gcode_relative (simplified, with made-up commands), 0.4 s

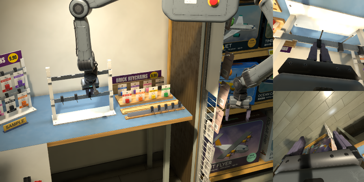R 50 -240 100, 0 0 -100, 0 100 0, 94. L 141 602 154, 49 26 -83, -46 89 0, 15. Base. Camera -1506 30 992, 89 16 -44, 17 -99 -1

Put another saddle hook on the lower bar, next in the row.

T2 G91 G1 X-0.5 Y0.2 Z-1.9 A0.0 B0.0 C0.0 S0.0
